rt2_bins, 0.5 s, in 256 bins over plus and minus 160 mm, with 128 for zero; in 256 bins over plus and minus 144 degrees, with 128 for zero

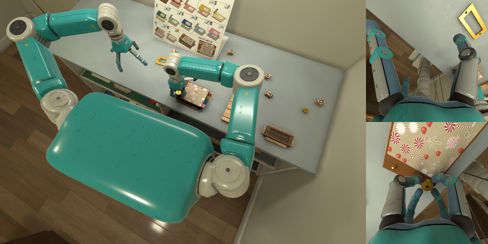R 377 39 52, -1 0 -100, -95 31 1, 30, tips 0 -22 123, 21 0 123, 0 21 123, -22 0 123. L 397 289 180, 0 0 -100, 100 -8 0, 124, tips 0 69 123, 94 0 110, 0 -69 123, -96 0 108. Base. Camera -12 -202 845, 29 19 -94, 38 -92 -6

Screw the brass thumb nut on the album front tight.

0 128 128 128 128 128 179 195 128 128 128 128 128 128 128 128 128 128 128 128 128 128 128 128 128 128 5 128 128 128 128 128 128 128 128 128 128 128 128 128 128 128
